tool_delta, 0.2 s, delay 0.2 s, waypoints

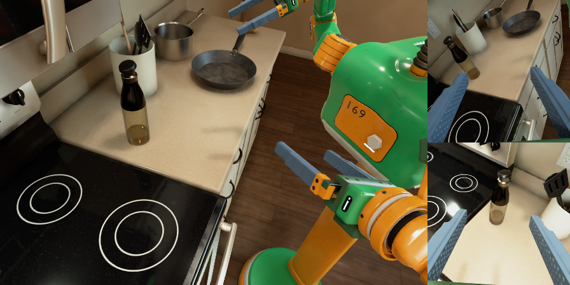R 80 281 706, -86 49 -15, -19 -4 98, 80. L 163 301 287, -26 35 90, 94 29 16, 80. Camera 680, 5 71 71, 100 -8 0

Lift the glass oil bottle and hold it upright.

R477530626515509499500 L500500501
